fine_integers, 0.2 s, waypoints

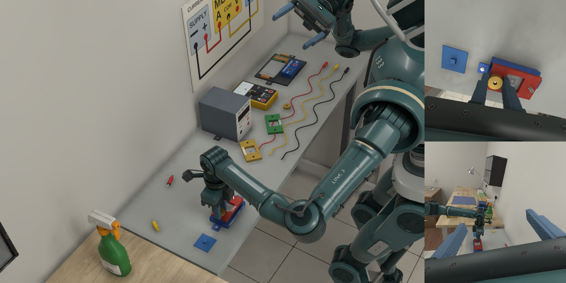R 372 44 457, 35 94 -7, 87 -29 40, 110. L 438 406 49, 0 0 -100, 0 -100 0, 25. Base. Camera -97 1224 1214, 40 -62 -67, -87 -48 -9
37237,4397,45673,-13537,-14395,-16975,11000,43819,40574,4883,31394,48,16,2469,0,0,0

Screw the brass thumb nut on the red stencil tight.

37213,4382,45686,-13536,-14396,-16977,11000,43765,40626,4883,30264,-8343,6,1869,-29,29,3
